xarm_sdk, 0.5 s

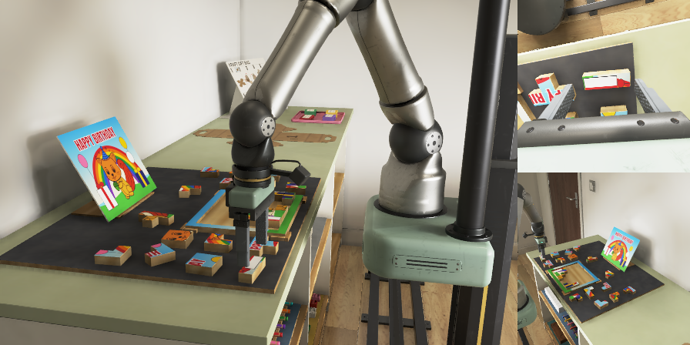R 328 374 857, 0 -1 -100, 10 99 -1, 89. Camera 124 1250 1242, 21 -94 -26, -98 -22 0
arm.set_servo_cartesian([327.7, 374.2, 857.1, -179.5, -0.1, 174.2])
arm.set_gripper_position(688)

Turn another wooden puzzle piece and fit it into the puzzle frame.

arm.set_servo_cartesian([326.9, 378.0, 853.1, -179.7, -0.1, 174.3])
